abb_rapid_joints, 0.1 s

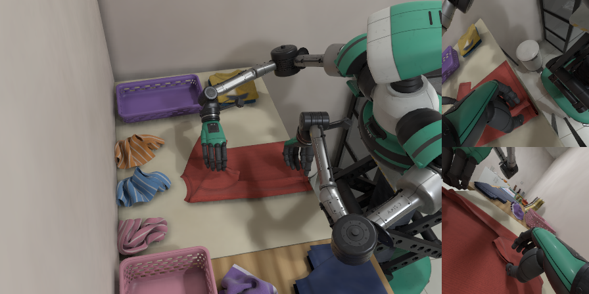R joints 70 50 -61 84 124 -64 -74, 553 -128 793, 1 37 -93, 4 93 37, 34, tips 15 22 124, 21 71 126, 4 71 125, -13 71 122, -27 73 109. L joints 85 26 -76 127 77 -87 7, 314 -28 828, 0 34 -94, 0 94 34, 25, tips 15 -27 124, 21 -67 125, 4 -67 125, -13 -67 121, -28 -69 109. Torso joints 150. Base. Camera 733 790 1772, -14 -71 -69, -98 19 0
T_ROB_R: MoveAbsJ [70.0,50.2,-60.9,83.7,124.4,-64.0,-73.6], vmax, fine, tool0;
T_ROB_R: g_MoveTo 33.8;
T_ROB_R: Set_thumb [15.4,22.2,124.0];
T_ROB_R: Set_index [20.6,71.2,125.5];
T_ROB_R: Set_middle [4.3,70.9,125.3];
T_ROB_R: Set_ring [-12.5,71.0,121.7];
T_ROB_R: Set_little [-27.5,73.3,109.2];
T_ROB_L: MoveAbsJ [85.1,26.2,-76.3,127.4,76.6,-87.3,7.2], vmax, fine, tool0;
T_ROB_L: g_MoveTo 24.6;
T_ROB_L: Set_thumb [15.0,-27.1,124.4];
T_ROB_L: Set_index [21.2,-66.7,125.4];
T_ROB_L: Set_middle [3.9,-66.9,125.4];
T_ROB_L: Set_ring [-12.6,-67.0,121.3];
T_ROB_L: Set_little [-27.7,-69.3,109.0];
Set_torso [150.2];
Set_base [0.0,0.0,0.0];

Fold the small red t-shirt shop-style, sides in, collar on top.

T_ROB_R: MoveAbsJ [69.7,50.5,-60.7,83.6,124.6,-64.2,-74.2], vmax, fine, tool0;
T_ROB_R: g_MoveTo 26.6;
T_ROB_R: Set_thumb [15.4,26.7,123.5];
T_ROB_R: Set_index [20.6,66.8,125.0];
T_ROB_R: Set_middle [4.3,68.2,124.8];
T_ROB_R: Set_ring [-12.5,66.6,121.7];
T_ROB_R: Set_little [-27.4,68.6,109.1];
T_ROB_L: g_MoveTo 24.3;
T_ROB_L: Set_thumb [15.2,-27.1,124.4];
T_ROB_L: Set_index [21.1,-66.3,125.4];
T_ROB_L: Set_middle [3.9,-66.1,125.5];
T_ROB_L: Set_ring [-12.6,-66.6,121.2];
T_ROB_L: Set_little [-27.7,-68.9,109.1];
